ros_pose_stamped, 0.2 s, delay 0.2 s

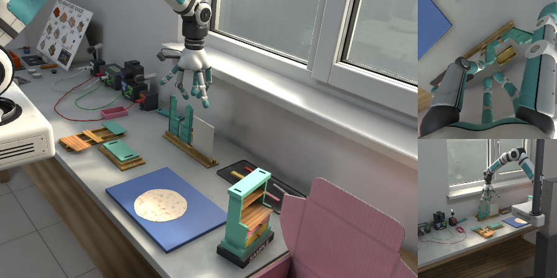R 661 102 972, 0 0 -100, 100 7 0, 25, tips 0 -21 147, 109 -35 133, 12 17 147, -12 17 147, -108 -35 133. Base. Camera -51 -873 1461, 56 68 -47, 80 -60 7
pose: {position: {x: 0.6606, y: 0.1020, z: 0.9715}, orientation: {x: 0.681, y: 0.732, z: -0.001, w: 0.000}}
gripper: {position: 0.0253}
thumb: {thumb_x: 0.0000, thumb_y: -0.0209, thumb_z: 0.1469}
index: {index_x: 0.1086, index_y: -0.0353, index_z: 0.1331}
middle: {middle_x: 0.0120, middle_y: 0.0167, middle_z: 0.1468}
ring: {ring_x: -0.0120, ring_y: 0.0167, ring_z: 0.1468}
little: {little_x: -0.1083, little_y: -0.0352, little_z: 0.1333}
base: {forward: 0.0000, left: 0.0000, turn_left: 0.000}

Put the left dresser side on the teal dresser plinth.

pose: {position: {x: 0.6622, y: 0.1112, z: 0.9612}, orientation: {x: 0.693, y: 0.721, z: -0.003, w: 0.000}}
gripper: {position: 0.0258}
thumb: {thumb_x: 0.0000, thumb_y: -0.0214, thumb_z: 0.1462}
index: {index_x: 0.1124, index_y: -0.0364, index_z: 0.1292}
middle: {middle_x: 0.0122, middle_y: 0.0173, middle_z: 0.1469}
ring: {ring_x: -0.0122, ring_y: 0.0173, ring_z: 0.1469}
little: {little_x: -0.1122, little_y: -0.0364, little_z: 0.1294}
base: {forward: 0.0002, left: 0.0000, turn_left: 0.000}
